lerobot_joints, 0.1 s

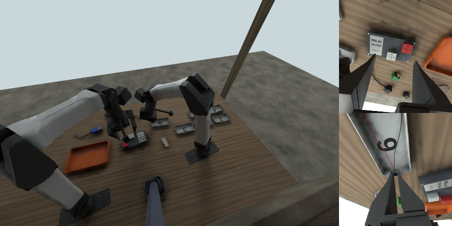R joints 33 14 107 45 80 -42, 354 -108 835, 10 27 -96, -97 25 -3, 9. L joints 47 13 87 78 91 46, 250 53 935, 4 -2 -100, 1 100 -2, 75. Camera -89 -31 1441, 59 -26 -77, -40 -92 0
{"right_j1.pos": 32.9, "right_j2.pos": 14.3, "right_j3.pos": 107.4, "right_j4.pos": 44.8, "right_j5.pos": 79.7, "right_j6.pos": -41.7, "right_grip.pos": 12, "left_j1.pos": 47.1, "left_j2.pos": 12.8, "left_j3.pos": 86.7, "left_j4.pos": 78.0, "left_j5.pos": 90.8, "left_j6.pos": 46.3, "left_grip.pos": 100}

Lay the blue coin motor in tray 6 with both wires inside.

{"right_j1.pos": 33.0, "right_j2.pos": 16.0, "right_j3.pos": 107.9, "right_j4.pos": 43.7, "right_j5.pos": 79.7, "right_j6.pos": -42.9, "right_grip.pos": 7, "left_j1.pos": 47.1, "left_j2.pos": 12.8, "left_j3.pos": 86.7, "left_j4.pos": 78.0, "left_j5.pos": 90.8, "left_j6.pos": 46.3, "left_grip.pos": 100}
